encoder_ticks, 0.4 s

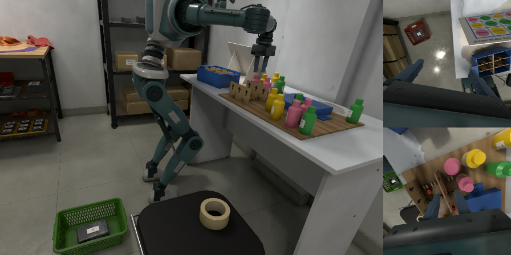R joints 88 62 -92 110 -91 87 -42, 425 -282 901, 0 1 -100, 100 0 0, 36. L joints 136 51 -125 83 -64 96 10, 482 351 1108, 1 0 -100, -26 -97 0, 110. Torso joints 356. Base. Camera -321 -1284 1119, 33 84 -43, 94 -34 7
3052,2757,1002,3304,1009,3035,1570,36,3593,2630,630,2991,1321,3141,2160,110,356,0,0,2048

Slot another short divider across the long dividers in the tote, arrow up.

3051,2785,1006,3280,1006,3038,1446,36,3593,2630,630,2991,1321,3141,2160,110,356,0,0,2048
